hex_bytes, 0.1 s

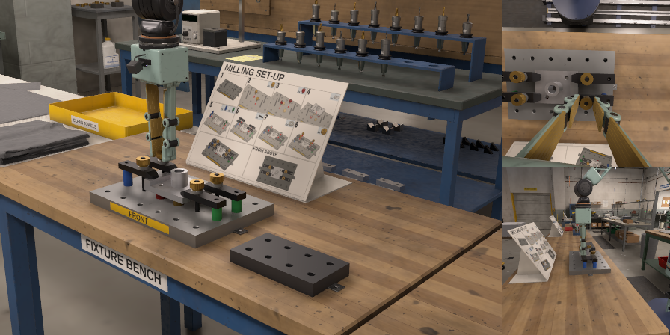R -204 467 1526, 0 100 0, -66 0 75, 38. Camera 1436, 0 32 95, 100 -1 0

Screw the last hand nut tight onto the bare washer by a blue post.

800800800800800800FFA
